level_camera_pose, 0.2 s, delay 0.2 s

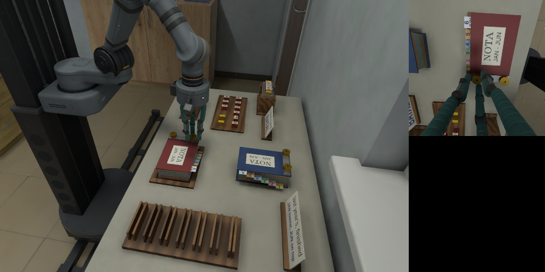R -29 573 730, 0 100 -1, -81 -1 -59, 30. Base. Camera 655, 1 62 78, 100 -2 0
R493643433500600499419499441030 B500500500

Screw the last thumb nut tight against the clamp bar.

R493643433500600500405500469015
